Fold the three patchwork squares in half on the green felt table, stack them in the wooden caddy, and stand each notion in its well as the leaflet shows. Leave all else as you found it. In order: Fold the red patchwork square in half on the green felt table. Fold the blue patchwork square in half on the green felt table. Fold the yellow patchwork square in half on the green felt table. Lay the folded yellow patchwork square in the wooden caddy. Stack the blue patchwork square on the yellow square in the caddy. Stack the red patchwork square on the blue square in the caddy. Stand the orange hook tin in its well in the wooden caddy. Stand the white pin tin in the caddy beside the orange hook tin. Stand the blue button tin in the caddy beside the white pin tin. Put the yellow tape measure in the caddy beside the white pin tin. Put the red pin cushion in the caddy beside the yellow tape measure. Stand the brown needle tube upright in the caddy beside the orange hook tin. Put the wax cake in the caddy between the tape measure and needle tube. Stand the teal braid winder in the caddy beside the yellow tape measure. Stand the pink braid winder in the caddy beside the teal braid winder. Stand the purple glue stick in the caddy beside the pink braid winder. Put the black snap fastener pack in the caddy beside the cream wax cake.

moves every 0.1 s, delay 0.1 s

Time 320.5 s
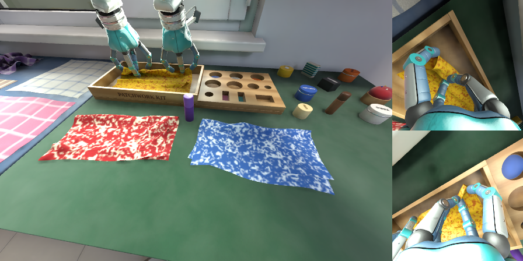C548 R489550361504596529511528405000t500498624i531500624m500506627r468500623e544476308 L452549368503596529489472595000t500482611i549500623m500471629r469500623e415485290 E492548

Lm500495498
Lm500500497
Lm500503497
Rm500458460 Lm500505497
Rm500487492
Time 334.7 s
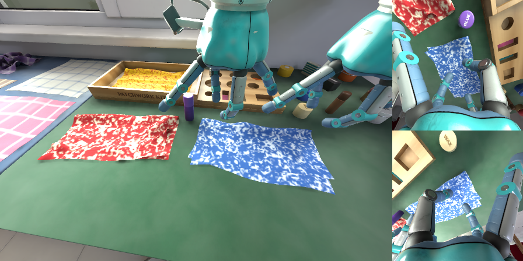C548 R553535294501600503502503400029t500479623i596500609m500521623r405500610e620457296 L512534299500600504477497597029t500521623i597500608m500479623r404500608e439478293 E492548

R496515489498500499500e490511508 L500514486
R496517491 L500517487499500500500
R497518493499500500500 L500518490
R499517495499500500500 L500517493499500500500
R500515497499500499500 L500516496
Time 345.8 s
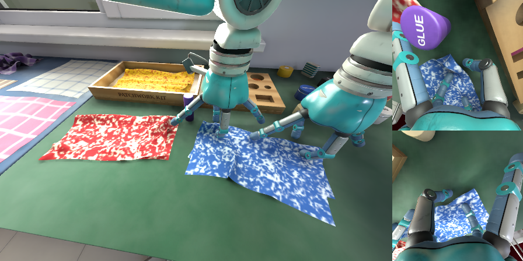C548 R553556289500600500489500401029t500478623i596500609m500521623r405500610e598447307 L514556305500600500496500600029t500522623i597500608m500479623r404500608e444490290 E492548

L499501499m500505500
R500500499 L499500499t500495500m500505500
Rt500505500m500496500 Lt500495500m500506500
R500500499t500505500m500496500 L500500499t500495500m500505500
R500500498t500505500m500496501 Lt500495500m500505500
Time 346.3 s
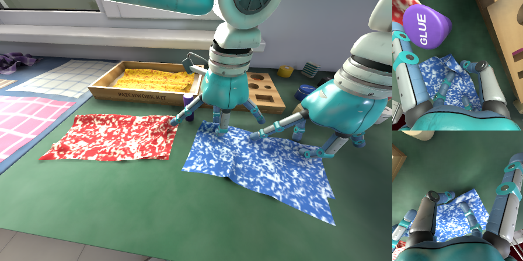C548 R553556289500600500489500401018t500485623i596500609m500516623r405500610e598447307 L514555304500600500496500600017t500515623i597500608m500485623r404500608e444490290 E492548

Rt500505500m500496501 L500501499t500495500m500505500
Rt500505500m500496501 L499501498t500495500m500505500
R501500499t500505500m500496500 Lt500495500m500505500
Rt500505500m500495500 Lt500495500m500505500
R500501500t500505500m500495500 Lt500495500m500505500
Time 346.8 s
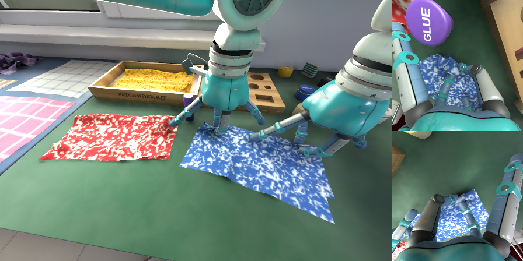C548 R553556288500600500489500401005t500492623i596500609m500511623r405500610e598447307 L514556303500600500496500600003t500508624i597500608m500491623r404500608e443490290 E492548

Rt500505500m500495500 Lt500494499m500505500
Rt500506499m500501500 Lt500493499m500500499
Rt500506498m500497499 Lt500494497m500505497
Rt500519487i499500501m500476484r501500500 L500502500t500480487i498500502m500526482r501500501
Rt500529475i496500503m500462465r503500502 L500501499t500470474i495500504m500540462r503500503
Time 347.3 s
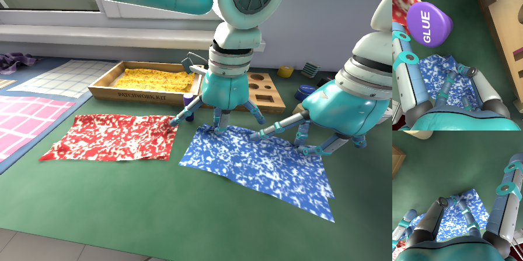C548 R553556289500600500489500401000t500495625i596500609m500509623r405500610e598447307 L514555304500600501496499600000t500505625i597500608m500491624r404500608e443490290 E492548

R500498499t500534466i493500505m500457451r505500504 L500498498t500465465i493500505m500544449r505500504
R500494498m500458452r505500504e508500498 L500495498i494500505r505500504
R500490498499501501500i495500504m500459453r503500503e511499495 L500491498i495500504m500543450r505500504
R500489497498501501500i494500504m500459454r502500502e510496495 L500488497i494500504r505500504
R500488498r502500501e509496495 L500488498r506500504
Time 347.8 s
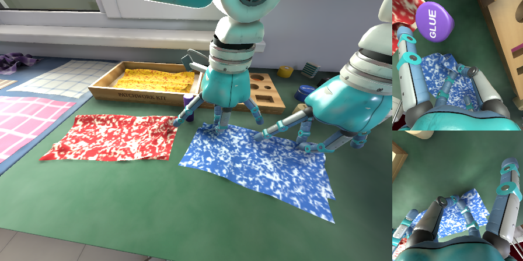C548 R553553288499600499488499401000t500495624i589500614m500506622r413500616e601448306 L514553303500600501496499600000t500505624i589500615m500493623r410500613e443489290 E492548

R499487499499500500500i494500504e508496495 L500487498499500500500i495500503r506500504
R499487500i494500503m500461456e507494495 L500487498i494500503r506500504
R500488499499500500500i494500503m500461455e508496495 L500488498i494500503r506500503
R499490499i494500503m500462456r497500498 L500490498i494500503r506500503
R500492499i495500502m500462457 L500492499i495500503r506500503
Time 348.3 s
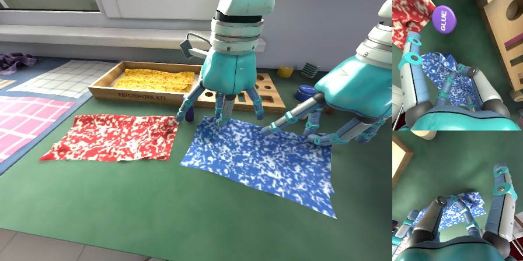C548 R553547288499600497488497401000t500494625i580500620m500504620r419500620e605445303 L514547302500600500496500600000t500505624i580500620m500493623r419500619e443486291 E492548

R500495500 Li496500502r505500502
Rm500463458 L501498499r504500502
R500499499t500536465
hold
hold
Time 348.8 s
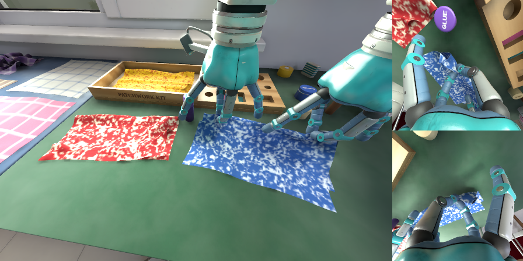C548 R553546288499600497488497401000t500494625i575500621m500503620r418500619e606443302 L514546302500600500496500600000t500505624i575500622m500493623r424500622e442485292 E492548

hold
R500495499499500500500 L499494498
R500490499 L499489498
R500487499499500500500 L499487498
R500487499498500500500 L500487498
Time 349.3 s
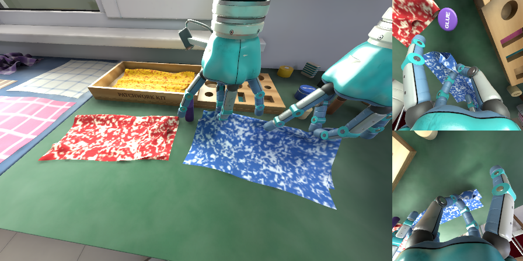C548 R553543287499600496488496401000t500494625i575500621m500503620r418500619e606442301 L514543302500600500496500600000t500505624i575500622m500493623r425500622e442484292 E492548

R499486499498500500500 L499486498
R499484499498499500500 L499485498499500500500
R499483499497499500500e500486493 L498484498
R498483499 L498483498499500501500
R497483500498500500500 L498483498498500500500
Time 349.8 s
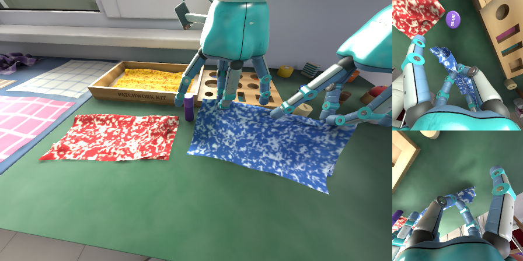C548 R552536287499600492489492401000t500493625i575500621m500503620r418500619e608436298 L513536301500600498496501600000t500505624i575500622m500493623r425500622e441480293 E492548

R498482500497499499500 L497483498498500500500
R497483501497499499500 L496483498
R496483501497499500500 L496483499499500500500
R495484501497500500500 L496484500
R496485501497500500500 L496485500498500501500
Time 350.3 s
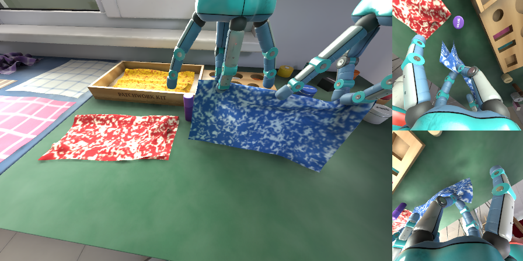C548 R550523289500599487491487401000t500493625i575500621m500503620r417500619e608427295 L510523301500600496496504600000t500505624i575500622m500493623r425500622e439472294 E492548

R496486502497499500500 L495487500
R495488502498499500500 L495488500499500500500
R496490502498500500500 L496489500
R497491501498500500500 L496492500499500500500
R499494500 L498495499
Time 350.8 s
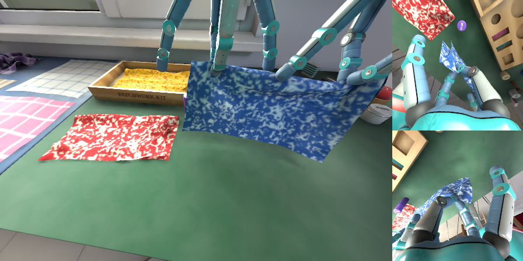C548 R548517290501598482491483402000t500493625i575500621m500503620r417500619e608424294 L508517301499600494496506600000t500505624i575500622m500493623r425500622e437469294 E492548

hold
hold
hold
hold
hold
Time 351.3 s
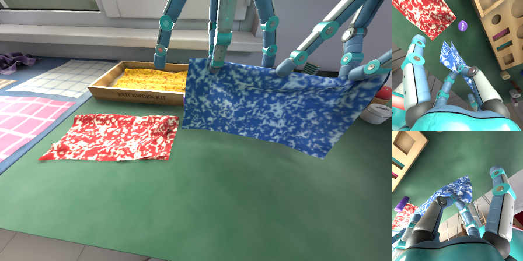C548 R548516290501598482491482402000t500493625i575500621m500503620r417500619e608424293 L508516301499600493496507600000t500505624i575500622m500493623r425500622e436468294 E492548

hold
hold
hold
hold
hold
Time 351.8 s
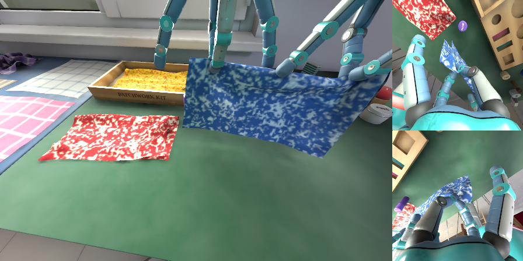C548 R548516290501598482491482402000t500493625i575500621m500503620r417500619e608424293 L508516301499600493496507600000t500505624i575500622m500493623r425500622e436468294 E492548

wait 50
R494498499 L495498499
R489498499 L489498499
R485498500 L485498500
R484497500501499500500e481495507 L484497499
R483497500502499500500 L483497499501500500500
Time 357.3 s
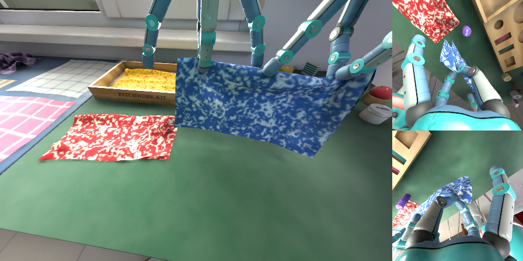C548 R543516290501598482492482402000t500493625i575500621m500503620r417500619e604424296 L503516301499600493496507600000t500505624i575500622m500493623r425500622e432468294 E492548

R481497500502499500500 L481497499
R479497501502499500500 L480497499501500500500
R478497501502499500500 L479497499
R477497501502498501500 L478497499501499500500
R477497501502498501500 L477497499
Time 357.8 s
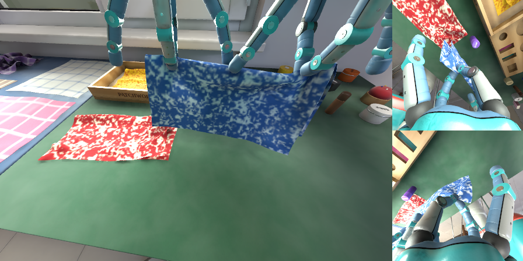C548 R532519290502599485494485401000t500493625i575500621m500503620r417500619e593425299 L493519301499600495496505600000t500505624i575500622m500493623r425500622e422472293 E492548

R476497501503498500500 L476497500501500500500
R475497502503498500500 L475497500501500500500
R474497503 L474497500
R474498502502499501500 L474497501501499500500
R474498502503498501500 L474498501
